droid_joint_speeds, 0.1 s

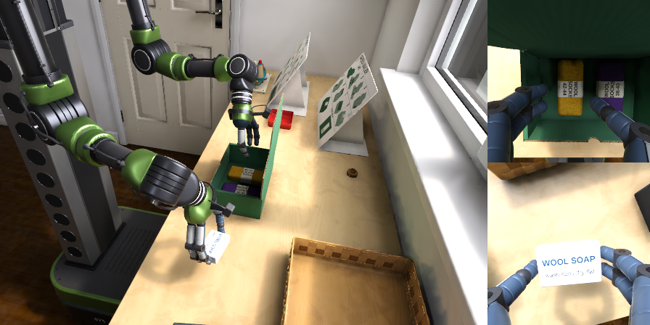R joints 24 1 95 41 -91 74, 509 -325 97, 26 -8 -96, -19 -98 3, 70, tips 0 -43 145, 12 44 147, -12 44 146. L joints -16 4 97 36 -82 96, 523 40 131, 24 1 -97, -10 -99 -3, 52, tips 0 35 145, 12 -34 147, -12 -34 147. Torso joints 680. Base. Camera 650 -796 698, -14 79 -60, 98 21 5

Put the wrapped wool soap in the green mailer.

[-0.64, -0.21, 0.25, -0.07, 0.17, 0.42, 0.56, 0.000, 0.000, 0.000, 0.000, 0.000, 0.000, 0.000, 0.000, 0.000, 0.13, -0.51, 0.60, -0.06, 0.04, -1.76, 0.64, 0.000, 0.054, 0.000, 0.000, -0.054, 0.000, 0.000, -0.063, 0.000, 0.000, 0.000, 0.000, 0.00]
